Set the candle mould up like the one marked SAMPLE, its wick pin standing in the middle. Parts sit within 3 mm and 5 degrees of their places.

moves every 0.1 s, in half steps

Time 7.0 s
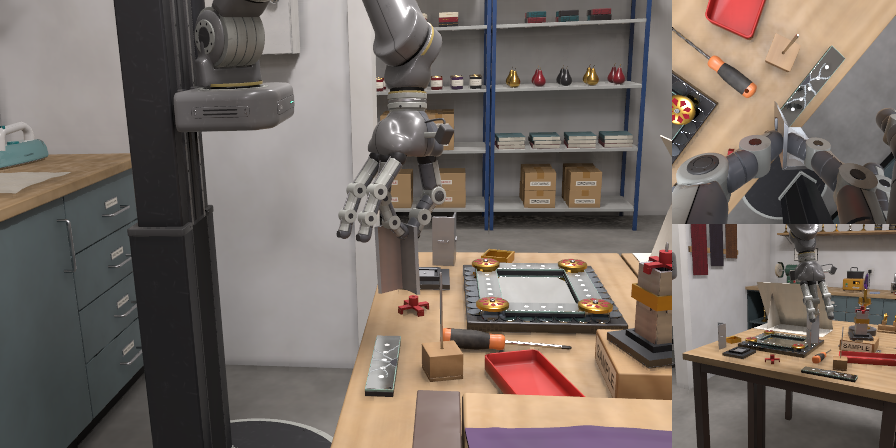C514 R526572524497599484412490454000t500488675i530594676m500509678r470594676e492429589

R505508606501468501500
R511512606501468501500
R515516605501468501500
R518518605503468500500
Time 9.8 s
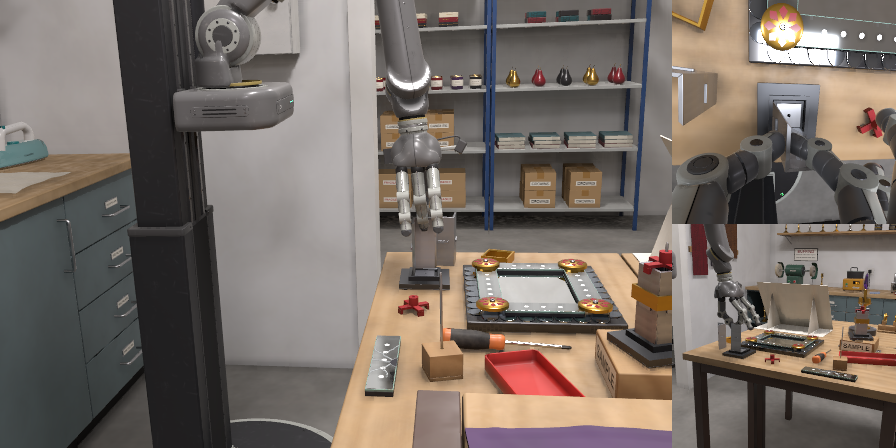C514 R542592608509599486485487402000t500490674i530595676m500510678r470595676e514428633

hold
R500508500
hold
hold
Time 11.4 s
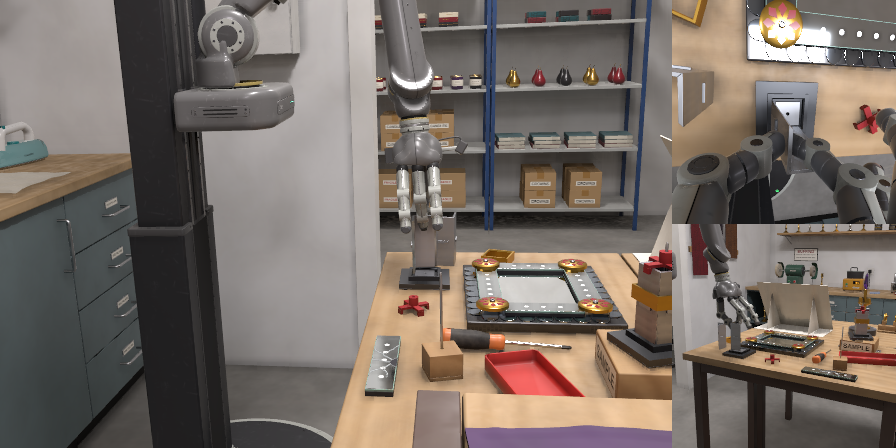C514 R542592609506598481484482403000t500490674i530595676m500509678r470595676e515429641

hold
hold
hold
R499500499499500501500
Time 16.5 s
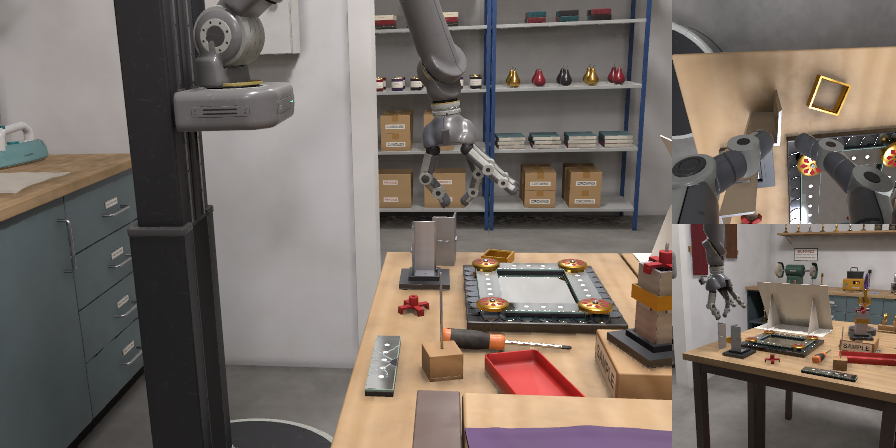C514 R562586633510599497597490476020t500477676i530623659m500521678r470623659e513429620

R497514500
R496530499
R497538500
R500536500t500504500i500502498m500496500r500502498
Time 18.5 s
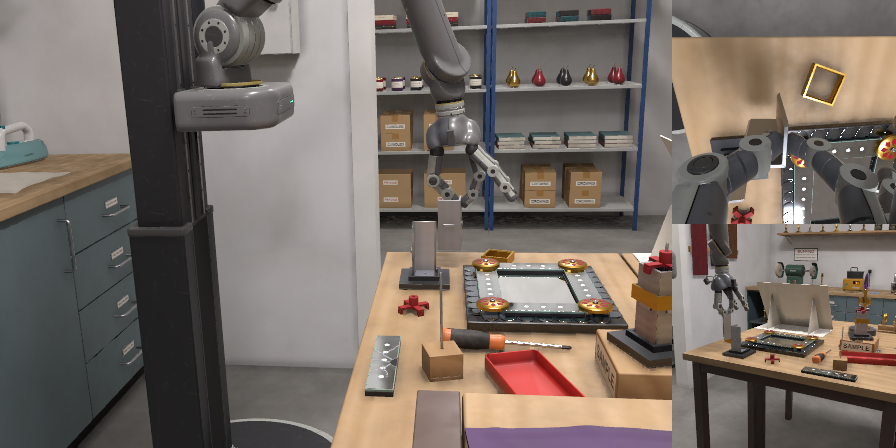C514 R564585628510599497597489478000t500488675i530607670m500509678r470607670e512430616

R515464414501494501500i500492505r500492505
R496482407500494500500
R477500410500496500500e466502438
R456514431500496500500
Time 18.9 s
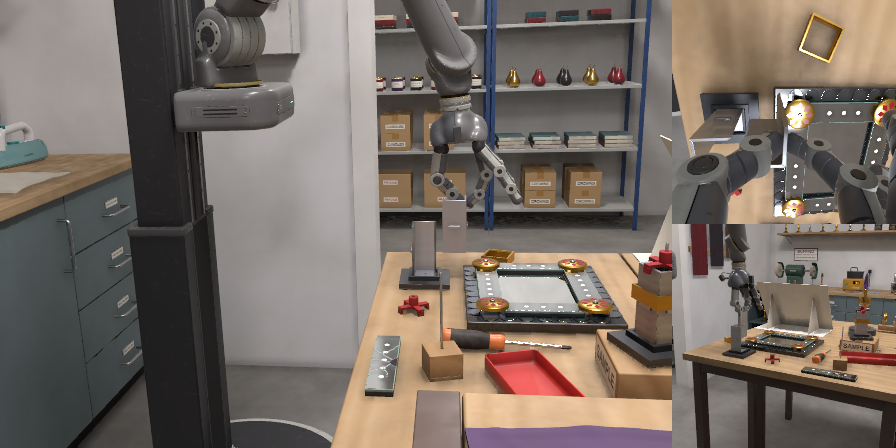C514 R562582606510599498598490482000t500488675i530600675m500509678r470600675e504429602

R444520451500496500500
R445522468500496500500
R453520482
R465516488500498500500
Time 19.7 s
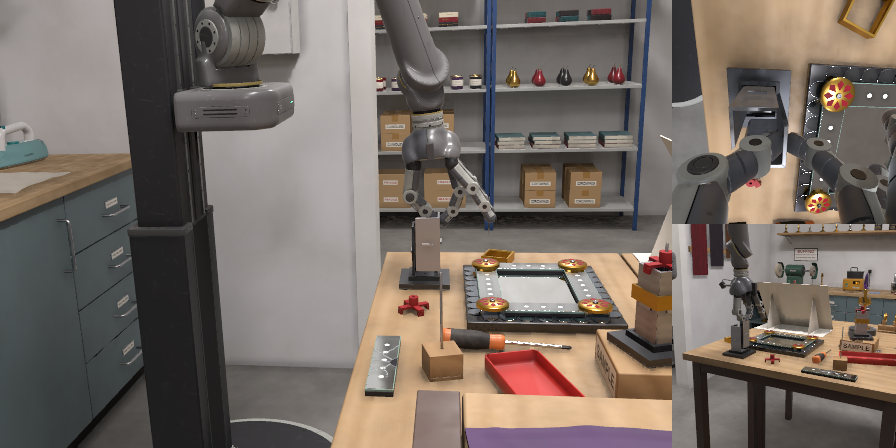C514 R549587599510599498598490485000t500488675i530599675m500509678r470599675e500429598

hold
R496502504499500501500
R493504510496500501500
R493506510
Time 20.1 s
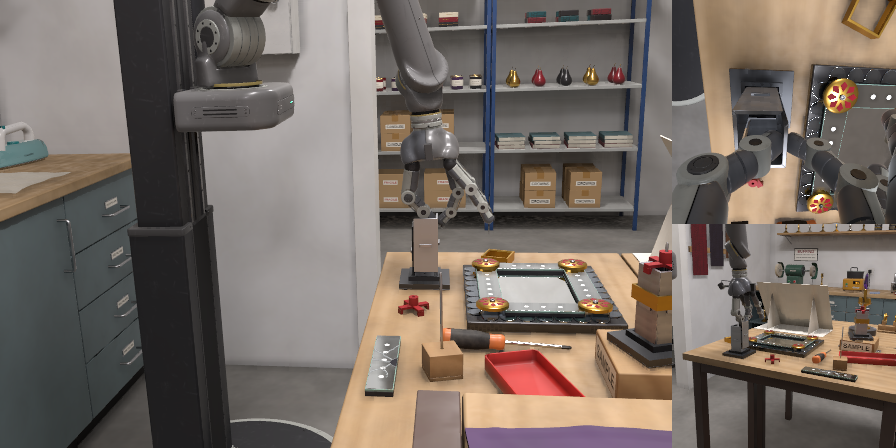C514 R548588601510599497598490486000t500488675i530599675m500509678r470599675e502428600

R496508507
R496510501
R500512500
R500510500
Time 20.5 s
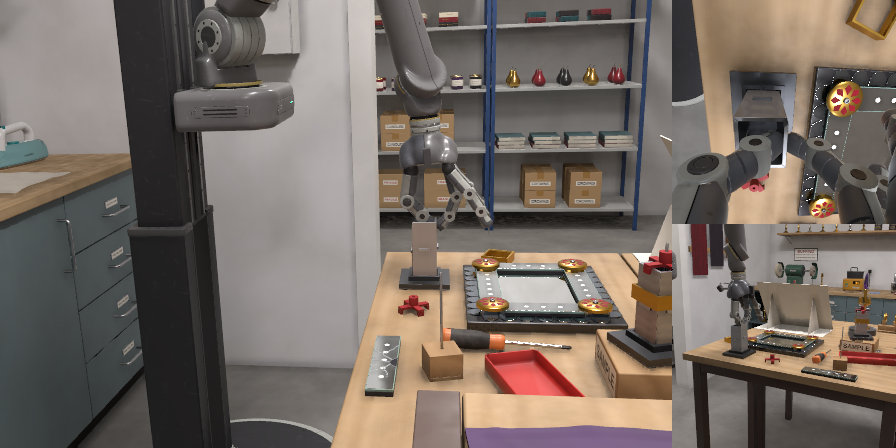C514 R547591601509600497598490486000t500488675i530599675m500509678r470599675e504429602

R500510500
R499510501
R499510501
hold
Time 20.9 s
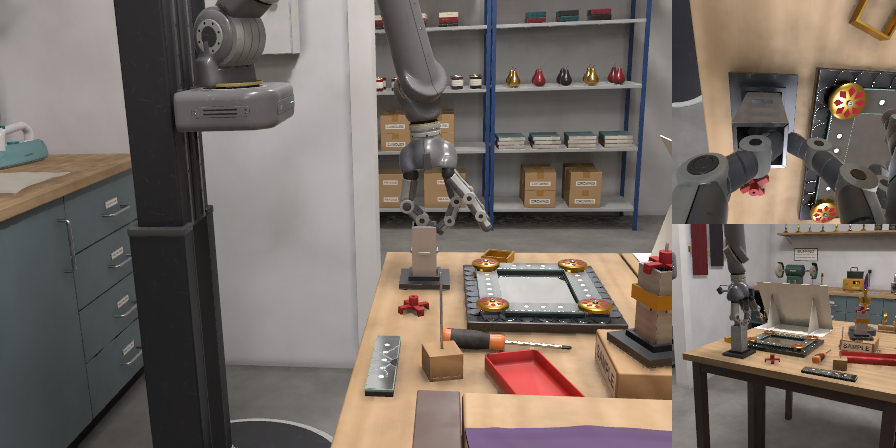C514 R547593601509600497598490486000t500489675i530599675m500509678r470599675e506431603

hold
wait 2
R500500500t500509496m500485493
R500498500t500501500m500499500
Rt500498500m500501500
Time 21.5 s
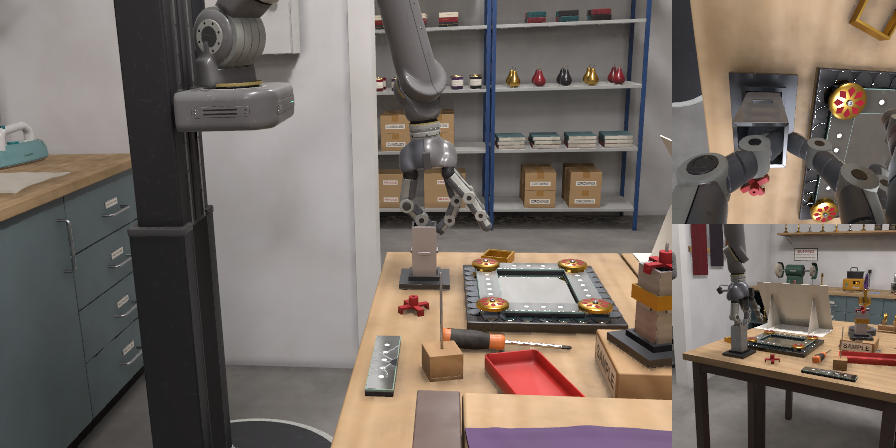C514 R547592601509599497598490486000t500488676i530599675m500511678r470599675e506431603

Rt500497500m500502500
Rt500497499m500503499
Rt500495500i500507496m500505500r500507496
Ri500514491r500514491
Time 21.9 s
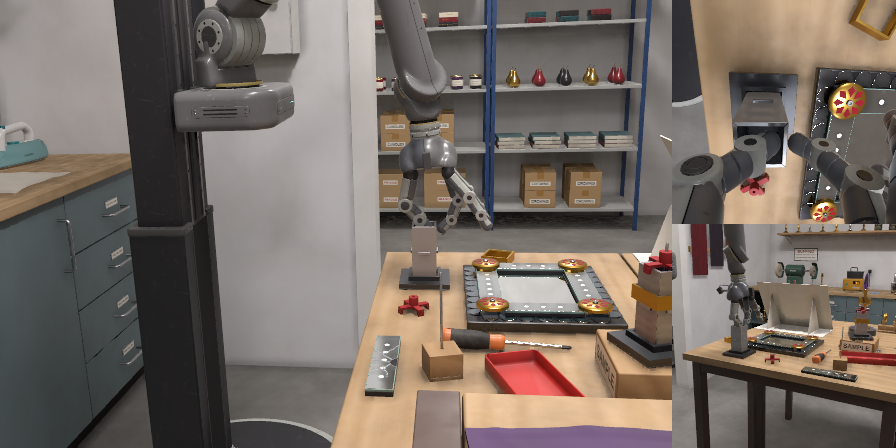C514 R547592601509600497598490486008t500483675i530603673m500515678r470603673e506431603

R500496500i500514491r500514491
R500480500i500514490r500514490
R501462501500498500500i500513490r500513490
R506452506501488501500
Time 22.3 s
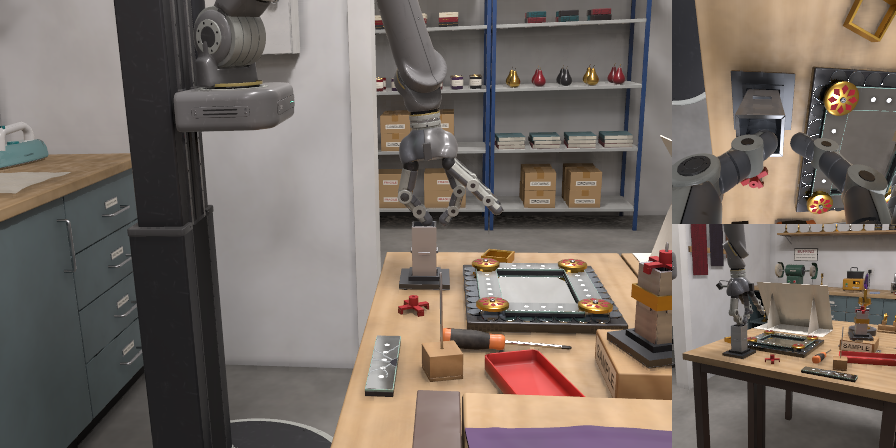C514 R547586601510599497599490487012t500481676i530621660m500517678r470621660e502428602

R511450511501478501500t500496500i500506495m500504500r500505495
R528460520501472501500t500487500m500512500r500502498
R541476532500468503500t500480500m500520500
R548494536500466503500t500475500m500525500
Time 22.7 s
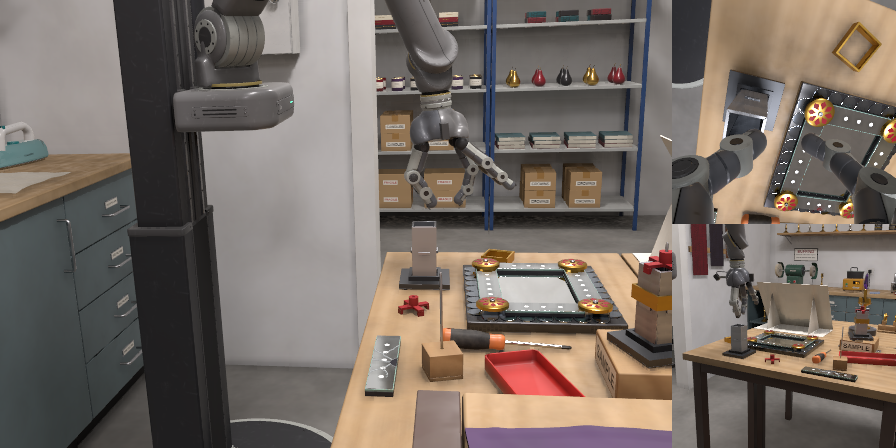C514 R554579607509600499599492510041t500467676i530624657m500531678r470624657e497425599

R548508539501464504500t500480500m500520500e525530480
R546518536501464504500
R544524535501466501500
R544530535500466500500
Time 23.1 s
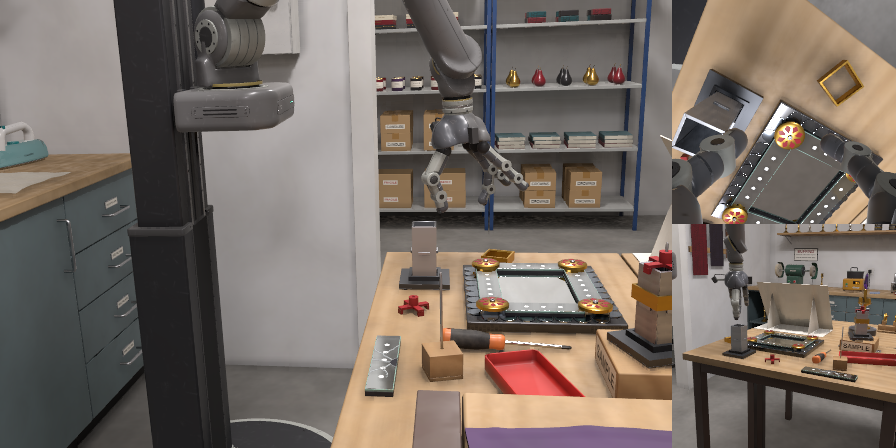C514 R564583615506600502593494536072t500452676i530624657m500547678r470624657e504433596

R541534532499466501500
R538538532499466501500
R538540532500464500500
R538540529500464500500
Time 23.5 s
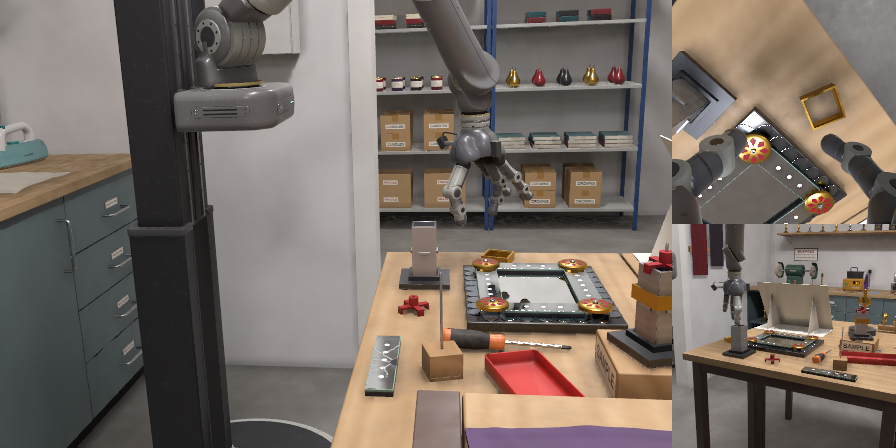C514 R572591621504600502582495558072t500451676i530624657m500547678r470624657e514443596

R537542528499466501500
R537544528499466501500
R534542528499466501500
R533540527500468500500
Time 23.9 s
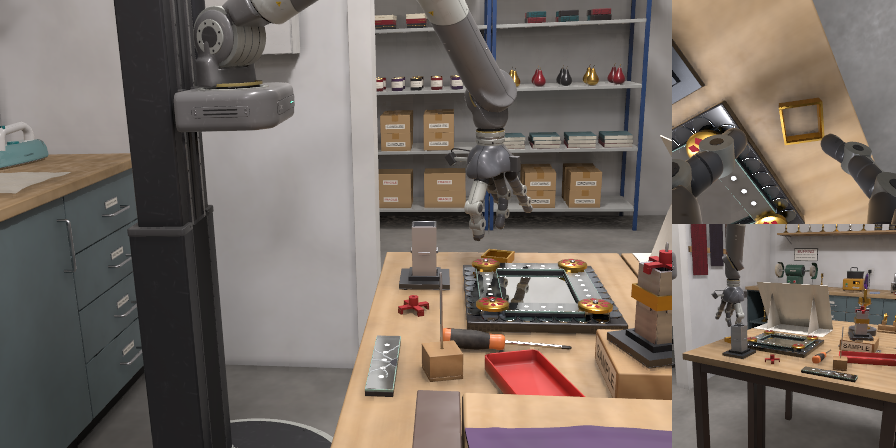C514 R581602628501600502561497579072t500451676i530624657m500547678r470624657e523455597

R530536524500472500500
R523528520499478499500
R517520514499482499500
R509510508
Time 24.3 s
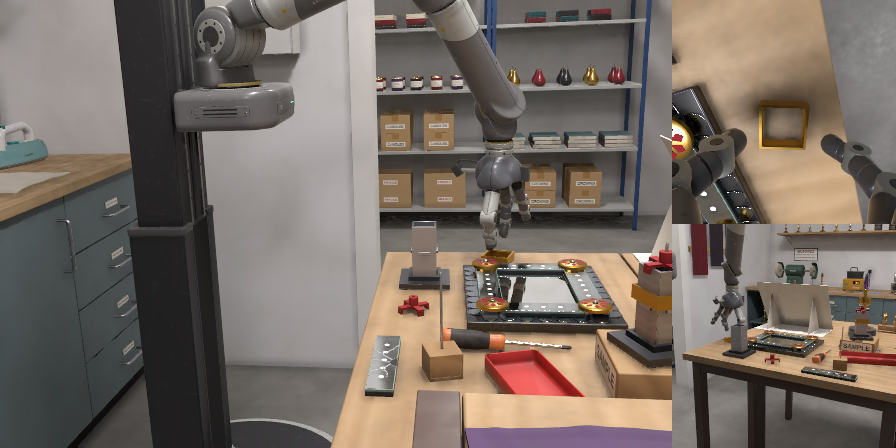C514 R586607632500600502547498588072t500451676i530624657m500547678r470624657e528463600

hold
hold
hold
R501514499e504514496
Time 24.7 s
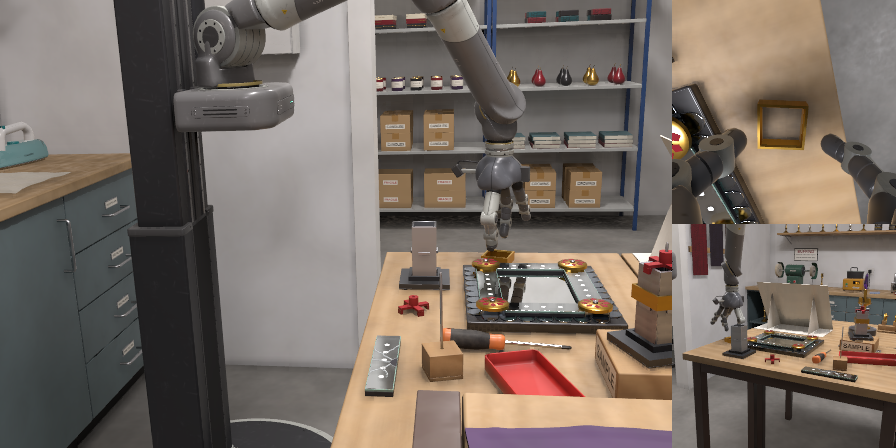C514 R586608632501600502548498588072t500451676i530624657m500547678r470624657e528464600

R500530497e508524497
R499538499e511530500
R500534500t500504500m500496500
R500526500t500505500m500495500
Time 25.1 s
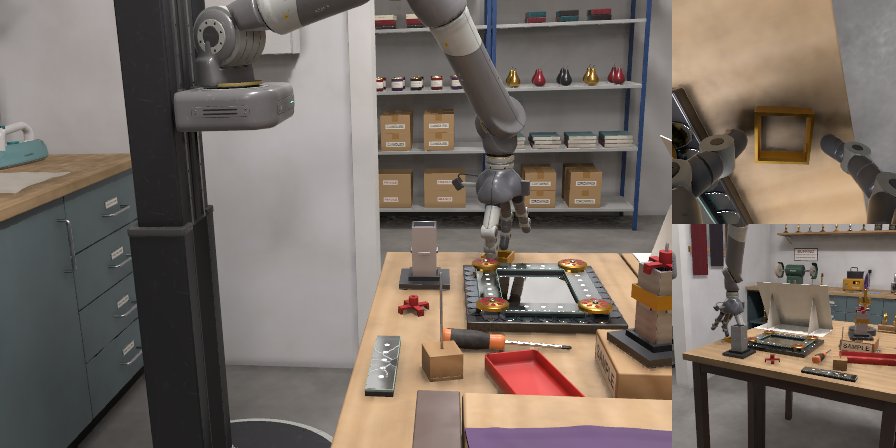C514 R586615632501600502548498588069t500453676i530624657m500545678r470624657e530470599

R500520500t500505500m500495500
Rt500505500m500495500
Rt500505500m500495500
R500500500t500505500m500495500
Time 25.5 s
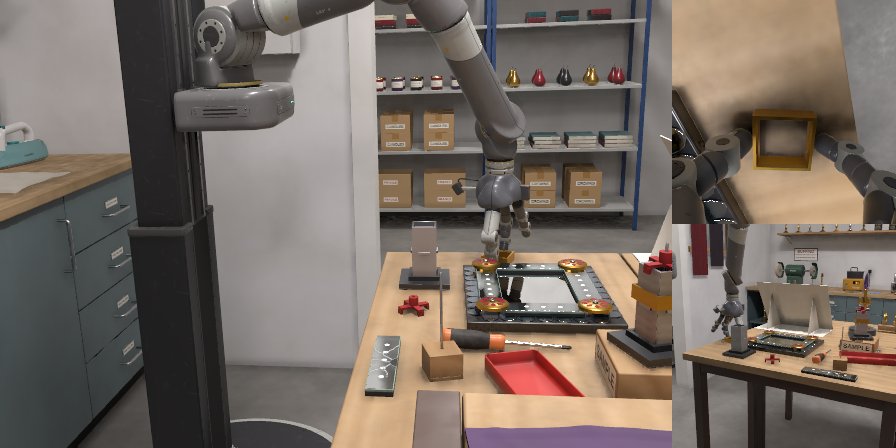C514 R586617632501600502548498588059t500458676i530624657m500540678r470624657e531471600

Rt500505500m500494500
Rt500501500m500494500
Rt500504499m500494498
Rt500510498i500497503m500485496r500494505
Rt500516496i500493506m500477493r500493506
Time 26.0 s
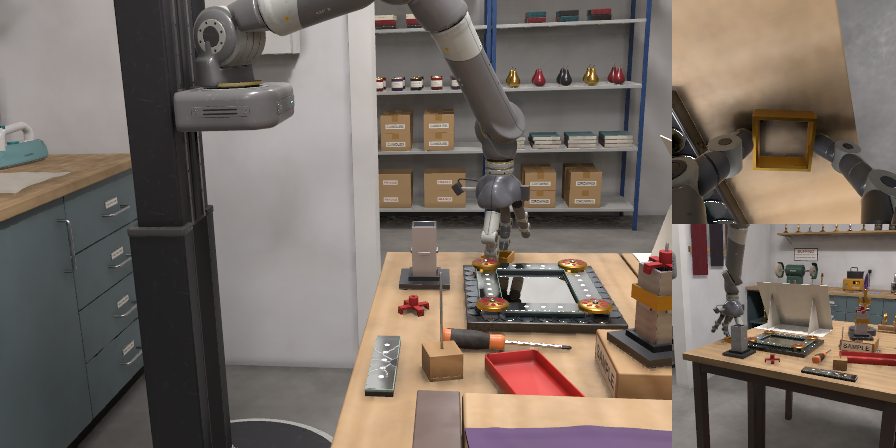C514 R586617632501600502548498588053t500460676i530623659m500536678r470621660e531471600

R500496500t500517496i500491508m500476493r500492506
R499480499500498500500t500517496i500492506m500476493r500492506
R496462499500496500500i500491506r500492506
R487446493500494500500i500494504r500492505
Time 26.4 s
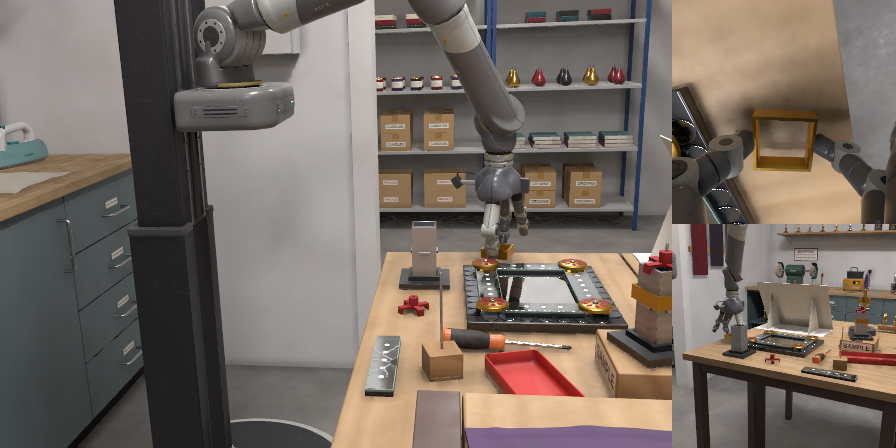C514 R585612631501600502546498589052t500461676i530608670m500536678r470612667e530468599

R479436487500490500500r500492505
R466428478500488500500i500502499r500492505
R454426469501488501500r500492505
R446428464500486503500r500492504e442436465
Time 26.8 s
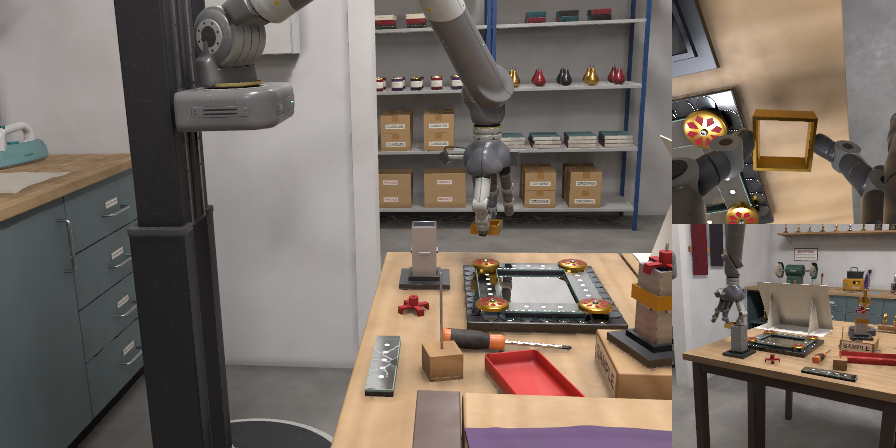C514 R577596626501600502537497593052t500461676i530607671m500536678r470602673e521454595

R439434460499486501500e436438465
R435440455500486500500r500496502e432440467
R429448453501486501500r500496501
R426460450500486503500
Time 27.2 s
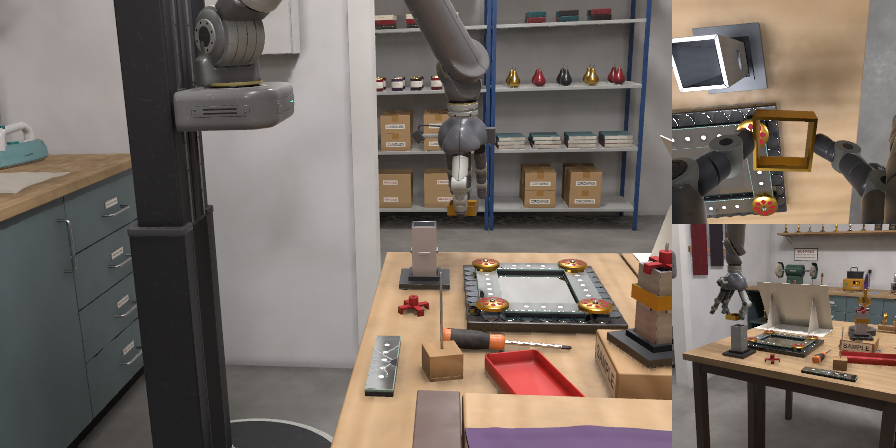C514 R562584616501600502527498596052t500461676i530607671m500536678r470595676e506440588

R427472451500486503500
R433486454500488503500
R442494459501490501500
R452502466501492501500
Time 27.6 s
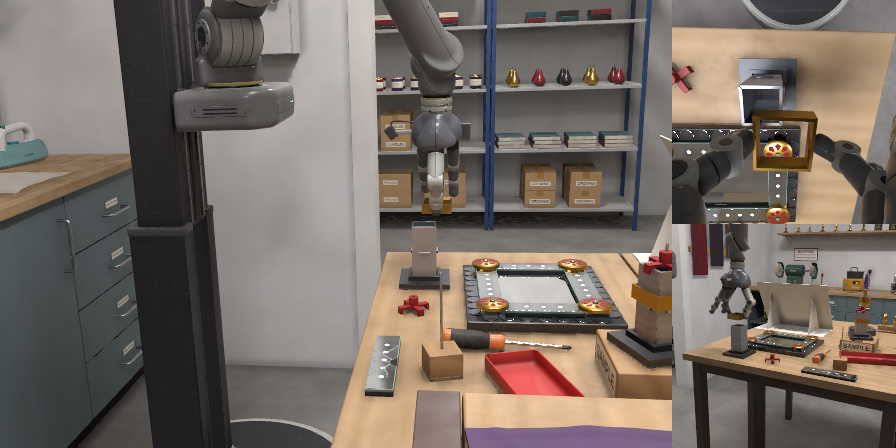C514 R548581607501600503518497598052t500461676i530607671m500536678r470594676e493433584

R460504472500494500500
R469506480499496501500
R480504486499496501500
R490502493
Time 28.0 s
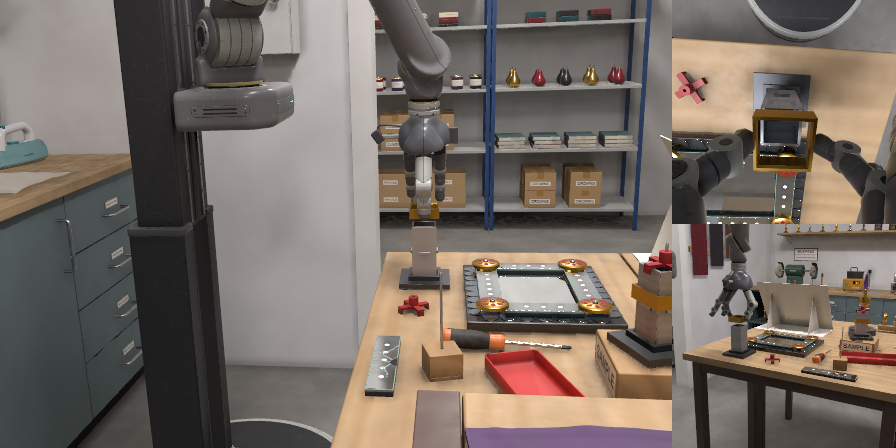C514 R542582603500600502514498599052t500461676i530607671m500536678r470594676e489432582

R497500497
hold
hold
R500510500
R500520500
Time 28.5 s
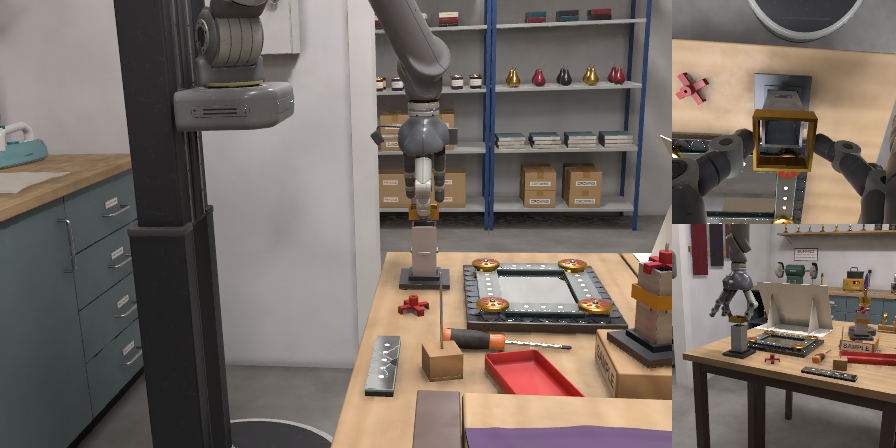C514 R542583602500600502515498599052t500461676i530607671m500536678r470594676e490433582

R500520500
R500516500
R500512500
R500512500
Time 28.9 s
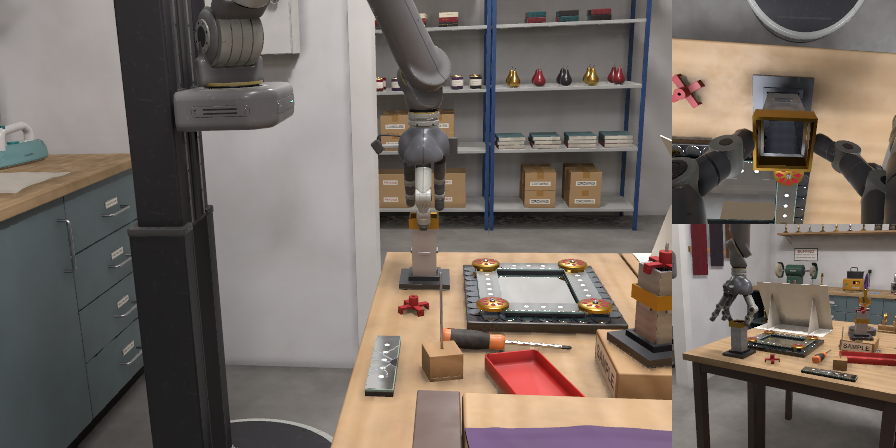C514 R542587602500600502515498599052t500461676i530607671m500536678r470594676e492435581

R500516500e507514493
R500520500
R500526500
R500532500
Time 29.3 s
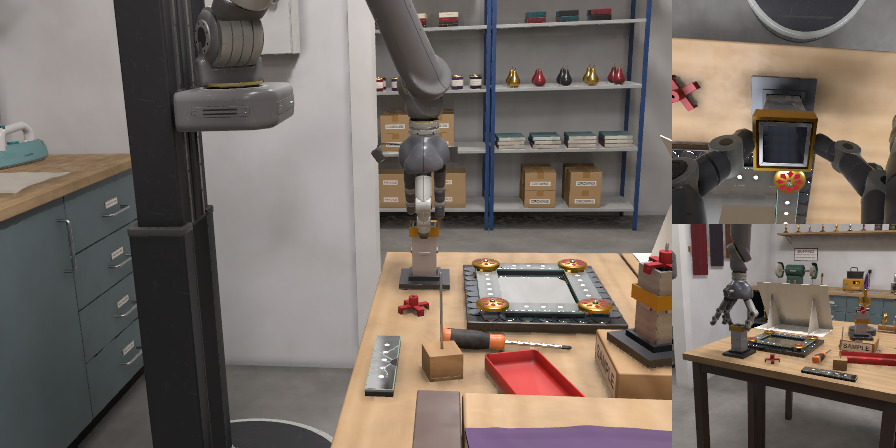C514 R542592602500600502515498599052t500461676i530607671m500536678r470594676e495439580

R500534500
R500530500
R499522501
R500512500
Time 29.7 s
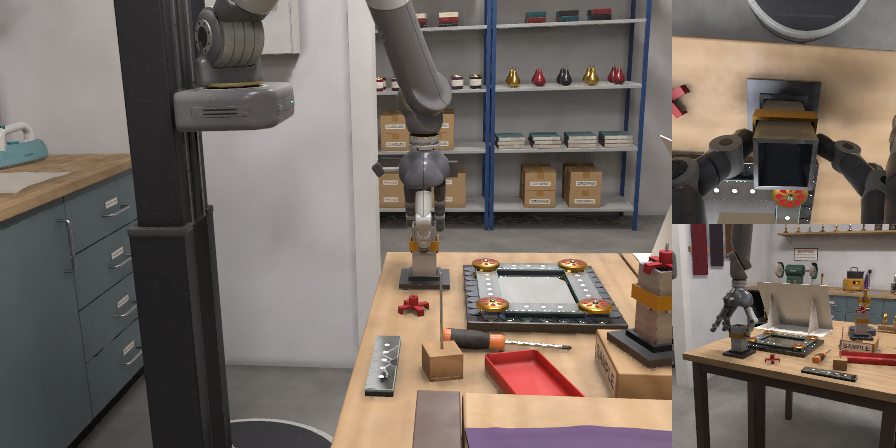C514 R542599602500600502515498599052t500461676i530607671m500536678r470594676e500443580

R500506500
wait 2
Rt500508499m500487498
R500500500t500500501m500499500
Rt500498500m500501500
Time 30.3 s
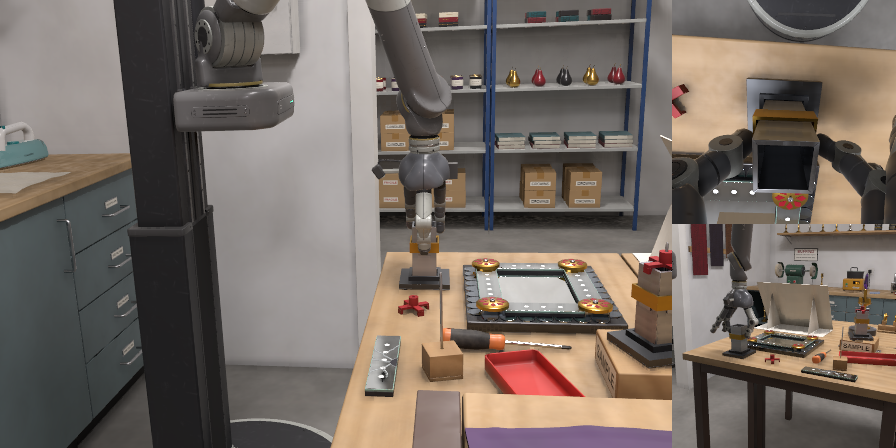C514 R542599602500600502515498599055t500460676i530607671m500538678r470594676e500443580

Rt500498500m500502500
Rt500497500m500503500
Rt500494500i500505497m500506500r500509496
Ri500511492r500519490
Ri500511491r500517490
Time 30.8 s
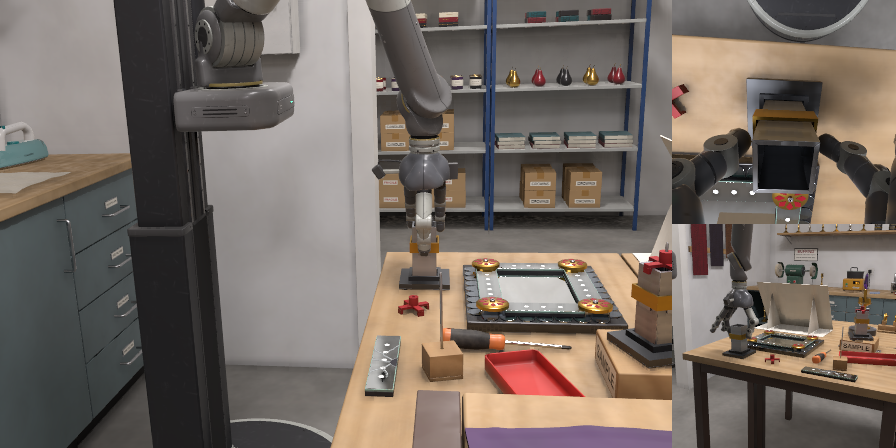C514 R542600602500600502515498599065t500455676i530612668m500543678r470603672e500443580

R499496501i500511491r500518488
R499478501i500505496r500514490
R500460500i500505496
R500448500i500505496r500505496
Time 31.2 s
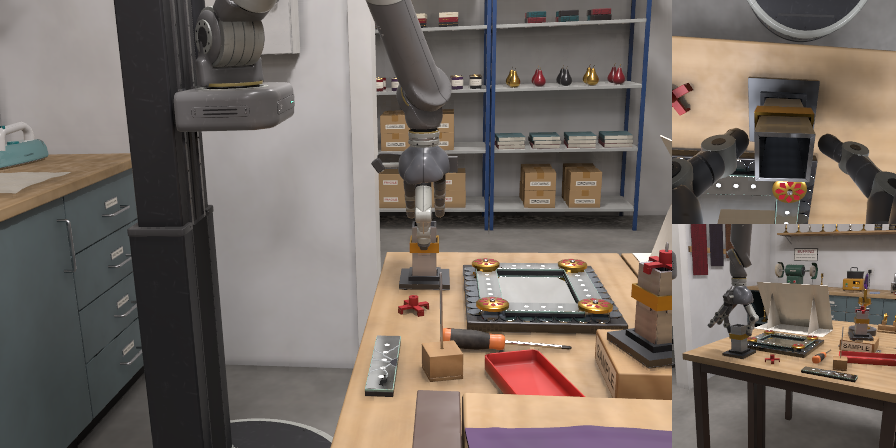C514 R542595603500600502515498599068t500453676i530620661m500544678r470622659e497440580

R500444497501502501500i500505496
R500440489501510501500
R498438473501522501500t500504500m500496500r500501499
R497444449503532500500t500512500m500488500e439474485
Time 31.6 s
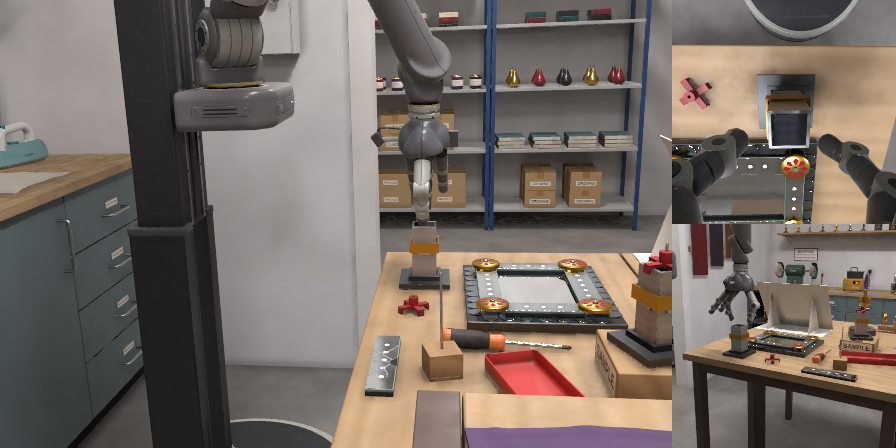C514 R542582600500600502523498597067t500454676i530624657m500544678r470624657e487432581

R494456427503536500500t500512500m500488500e439486476
R494470412503538500500t500512500m500488500
R495478408503538500500t500513500m500488500
R495484408503538500500t500513500m500488500
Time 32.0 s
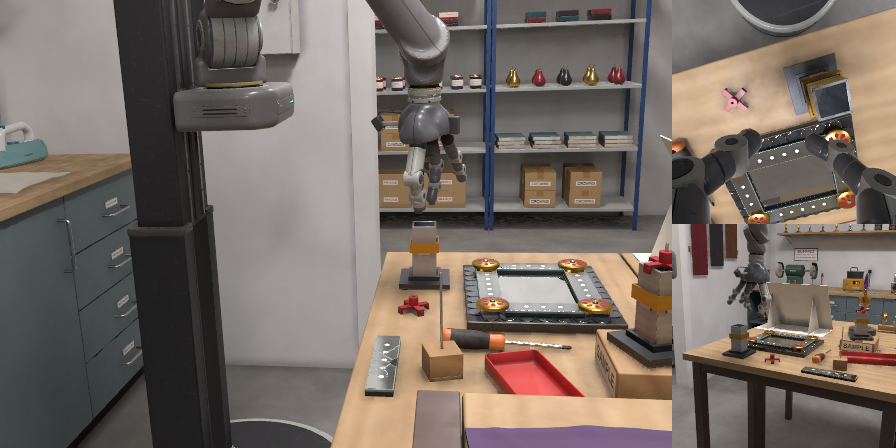C514 R541574582501600504549496587038t500468676i530625657m500529678r470625657e476429577

R494490407503538500500t500502500m500498500
R494494404501536499500t500503499i500497503m500496499r500497503
R492498405501538499500t500504500i500500499m500496500r500499500
R494500407501538499500t500503499i500499501m500496499r500499501e476520473
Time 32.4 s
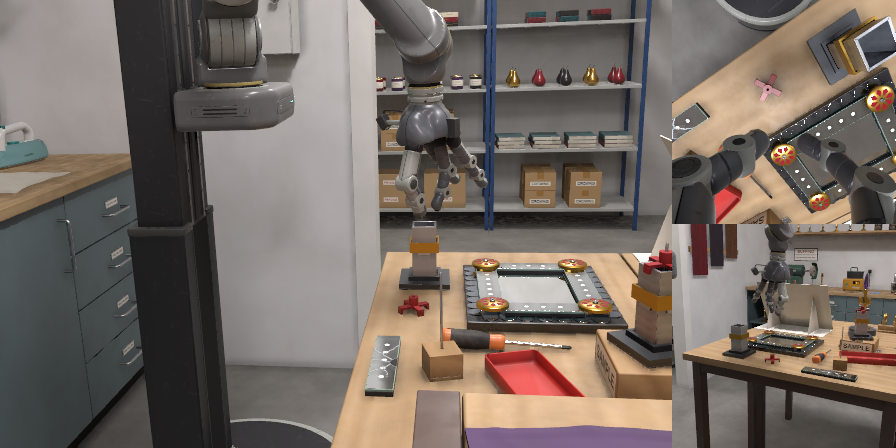C514 R539572564503600506569494572026t500473676i530624658m500523678r470624658e469432572

R494500407501536499500t500502499i500498501r500498501e479522473
R494502407500538497500t500503500i500503497m500499500r500503497e484522476
R494504407500538497500t500501500i500502498m500498500r500503497
R494504410501538499500t500501500i500502498r500503498
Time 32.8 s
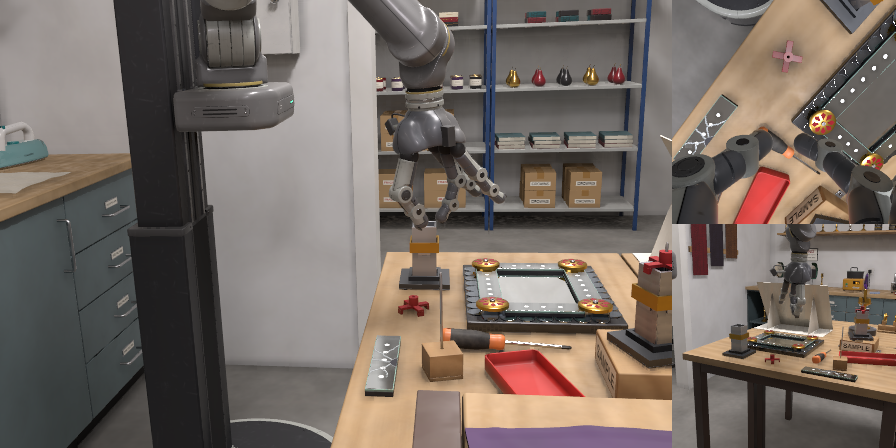C514 R538573540507600506589491545019t500477675i530620661m500519678r470619662e466438566

R494504407500538497500t500501500i500501499r500501499
R494506407500536497500i500505496r500505496
R492508408499536499500i500504496m500499500r500502498
R495506411499536499500t500501500i500503498r500498501
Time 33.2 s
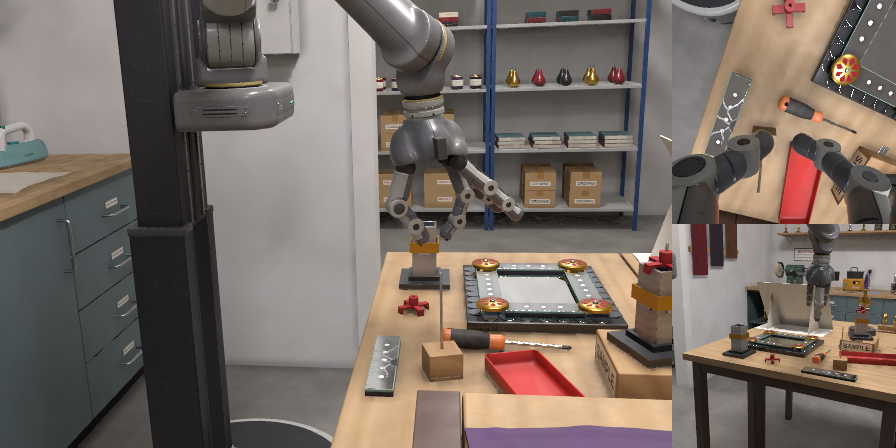C514 R536574520509599504598490518017t500478675i530620661m500518677r470623659e465444561

R496506415500534497500i500504496r500501499
R495504425500530497500t500501500i500503497m500499500r500499501e497532480
R494502438499526499500i500504496m500502501r500504497e498526484
R497500452499520499500m500502501
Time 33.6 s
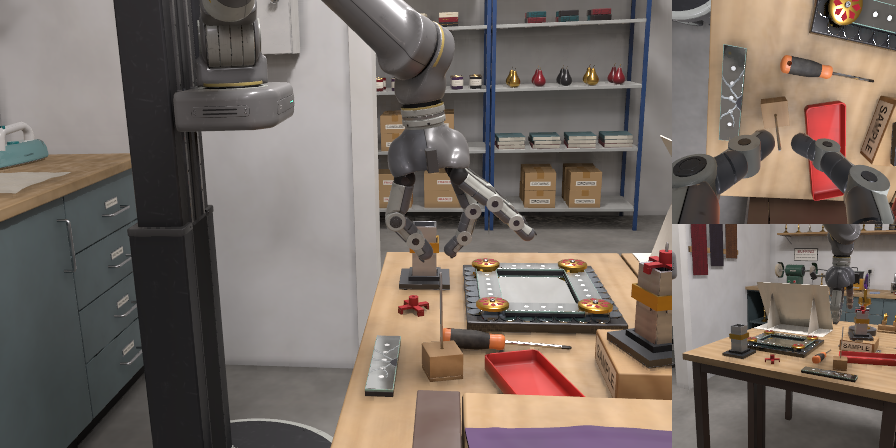C514 R535575503511599502599489494015t500479675i530623659m500517678r470623659e466452556

R500500469499514499500
R500500483
hold
R499500499
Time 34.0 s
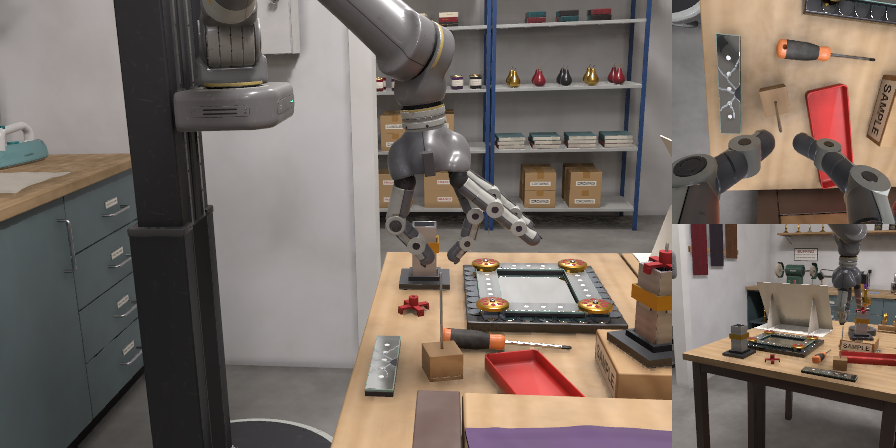C514 R535575498512599501599488488017t500479675i530625657m500519678r470625657e466454555

hold
R500502500
R499514501
R499530501
R500536500
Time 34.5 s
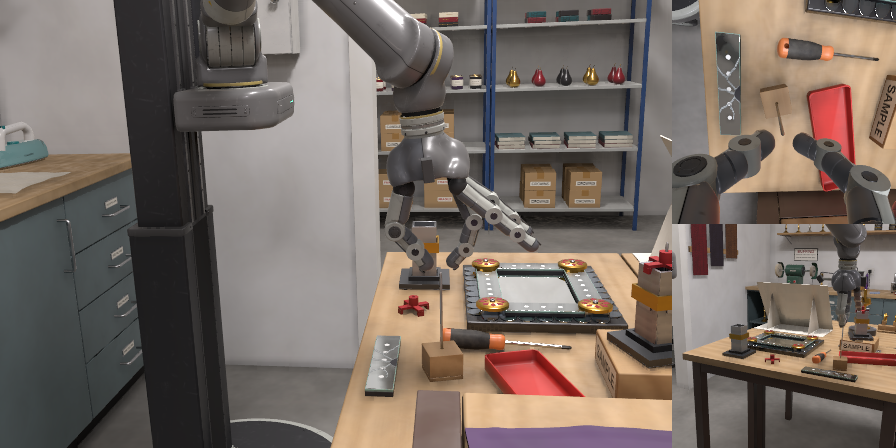C514 R534578499512599501599488488017t500479675i530625657m500519678r470625657e467455554

R500534500t500503501m500495500
R500528503499500499500t500504501
R500520503m500494500
R500508500t500505500m500494500
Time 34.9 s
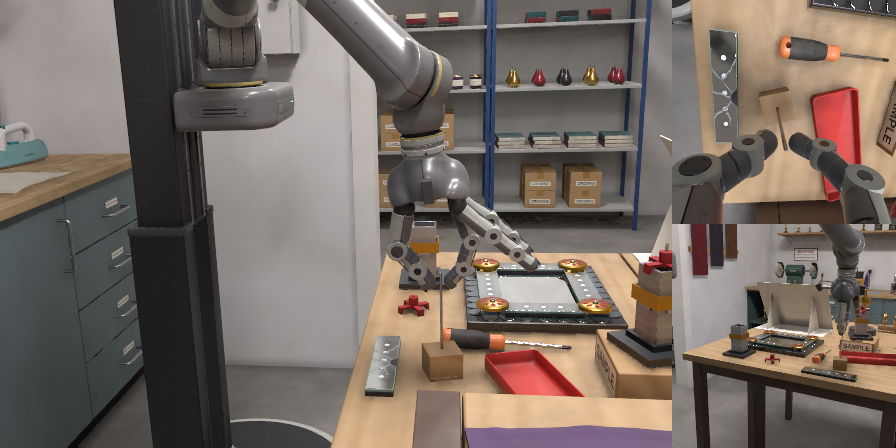C514 R535585499512599501599488488009t500482676i530625657m500514678r470625657e467459553

R500502500t500506500m500494500
Rt500506500m500494500
Rt500503500m500499500
R500500500t500503498i500499501m500495497r500499501
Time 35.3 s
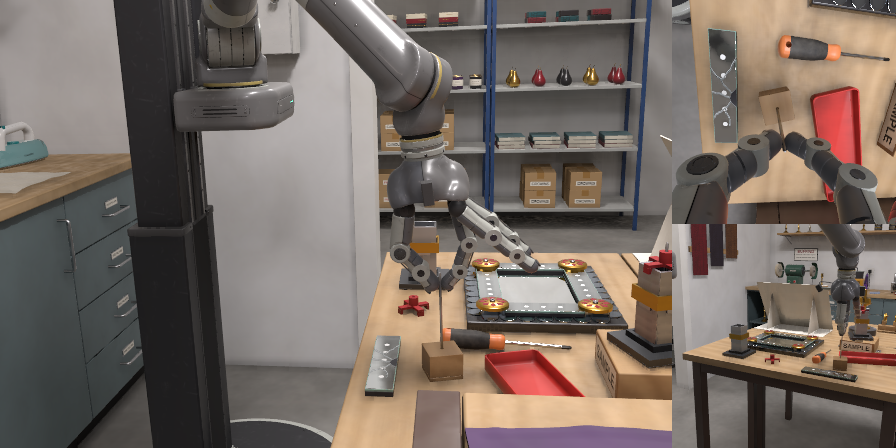C514 R535585499512599501599488488001t500486677i530625657m500510679r470625657e467459553

Rt500505497i500495505m500490495r500496504
Rt500506497i500493506m500488495r500491507
Ri500493506r500491507
R500496500t500506497i500492506r500492506
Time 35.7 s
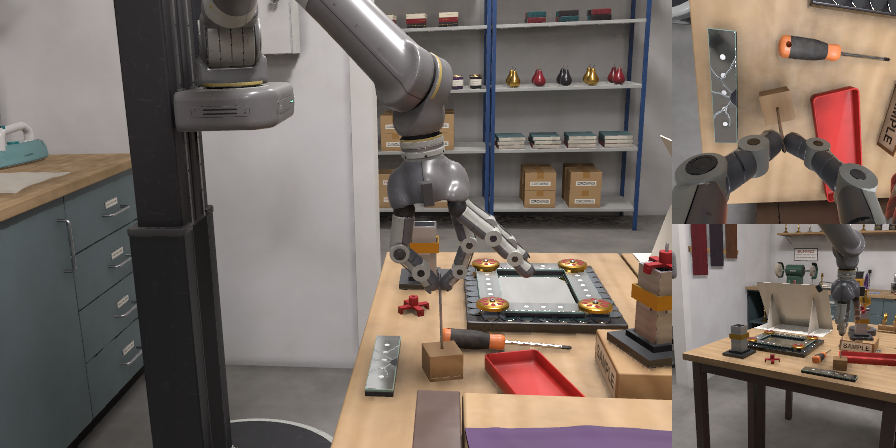C514 R535585499512599501599488488000t500487676i530619662m500509678r470618663e467459553

R500480500i500492506r500492506
R500460500i500492506r500492505
R499448499500502500500i500492505r500492505
R497444503500504500500i500492505r500492505
